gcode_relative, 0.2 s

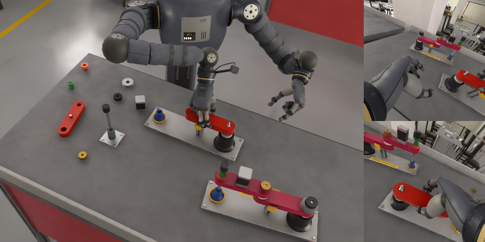R 518 -22 120, 17 24 -96, 82 -57 0, 41, tips 16 19 124, 24 75 125, 7 75 125, -10 43 56, -22 42 51. L 530 227 142, 14 -75 -65, -98 -17 0, 40, tips 15 -9 124, 15 -84 126, 6 -43 74, -10 -40 66, -21 -39 59. Base. Camera 1294 -314 1077, -63 15 -77, 18 98 5

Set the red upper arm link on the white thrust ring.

T1 G91 G1 X-0.6 Y-0.3 Z-4.2 A0.0 B0.0 C0.0 S25.7
T2 G91 G1 X0.0 Y0.0 Z0.0 A0.0 B0.0 C0.0 S40.2
